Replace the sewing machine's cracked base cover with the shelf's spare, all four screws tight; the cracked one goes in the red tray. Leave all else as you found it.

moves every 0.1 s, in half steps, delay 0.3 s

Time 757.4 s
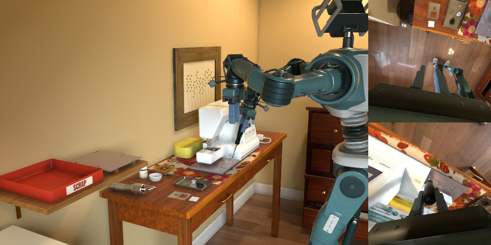C512 R567608712475595518535526410025e641532741 L543572591500600500550500587023e565533521

R498496500513450491500
R500494500509462493500
R502492498510466495500e498484498
R502494500506480497500
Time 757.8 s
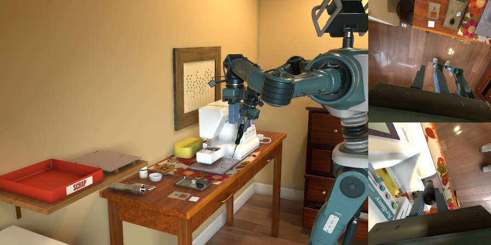C512 R567608712475595517578530446025e640530741 L542572591500600500550500587023e565533521

R500496500
hold
hold
R506482495500500500500
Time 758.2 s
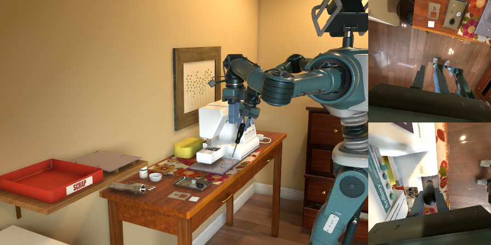C512 R568607712475595517588530464025e640528740 L542572591500600500550500586023e565532521

R513464491500498498500
R525450486498500496500
R536446479493500493500
R544444476493494491500
R546444478495488490500
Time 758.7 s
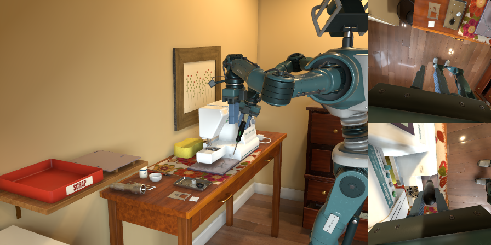C512 R570601711475595517589529464025e642524741 L542572591500600500550500586023e565532521

R553446485495488490500
R560448495495490490500
R571452512495494492500e566476518
R581456525497496492500
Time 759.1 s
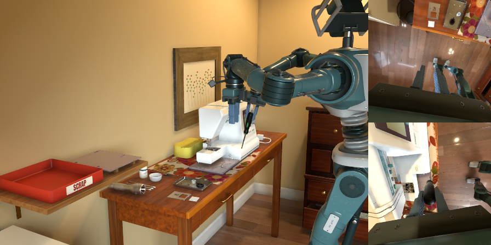C512 R579589706480597512592522468025e649518744 L542572591500600500550500586023e565532521

R587458532497500494500
R588460538495502494500
R590460538495506494500
R590460538497508494500
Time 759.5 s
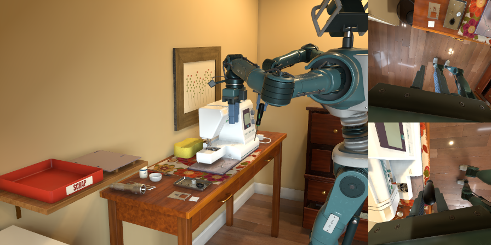C512 R595579709485599509594517472025e667515748 L542572591500600500550500586023e565532521

R590458538497510494500
R588458538495510494500
R590460538495512494500
R590460538495512494500
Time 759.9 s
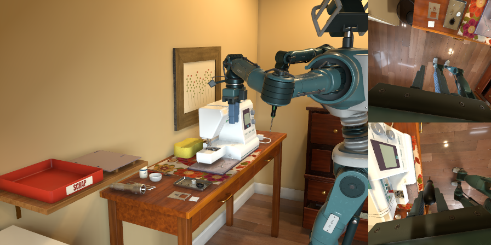C512 R615570717488599506594513467025e690518749 L542572591500600500550500586023e565532521

R590460538497512492500
R590460538497514492500
R588460538495514494500
R584462537495514494500
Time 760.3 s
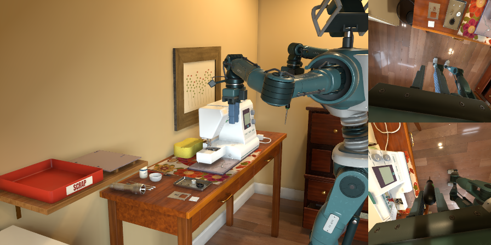C512 R634561725492600504591509459025e709526745 L542572591500600500550500586023e565532521

R563474526498514496500
R536484517500510496500
R523488512500508496500
R521490510498508498500
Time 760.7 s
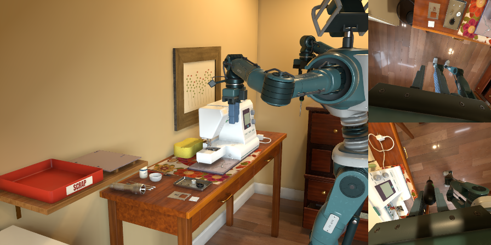C512 R652553733495600502586505450025e721534739 L543572591500600500550500586023e565532521

R523490510498510500500
R523490510500508500500e526480480 Le498500500
R521490508500508498500e524478482 Le498500500
R527486512500510498500e524482478
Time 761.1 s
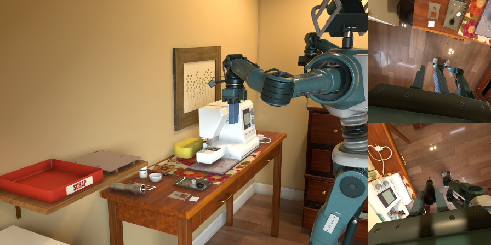C512 R657551735497600501583503444025e725532736 L542572591500600500550500586023e565532521

R554476523498520496500e541474460
R569468528498524496500e549460447
R548478518500516498500e533474463
R514492505e509488487
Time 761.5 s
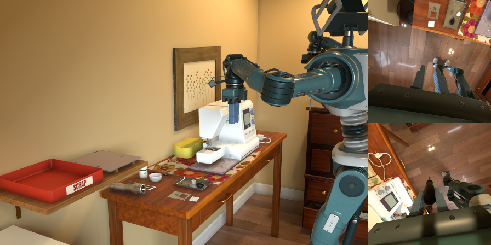C512 R662549737498600501580502439025e729528732 L542572591500600500550500586023e565532521

hold
R498500500
R500502500 L500502500
R500510500e498512502 L500510500e500510500
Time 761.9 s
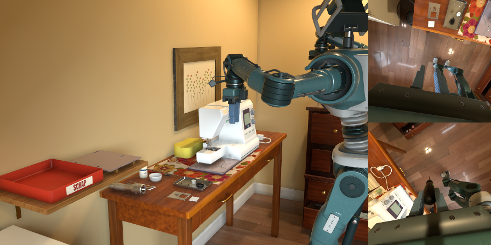C512 R672544741500600500572500431025e737523725 L542572591500600500550500586023e565533521

R500526500e500526500 L500528500e500524500
R500542500e502536498 L500542500e502536498
R500546500e504536496 L500544500e502538498
R500540500e502534498 L500542500e502536498
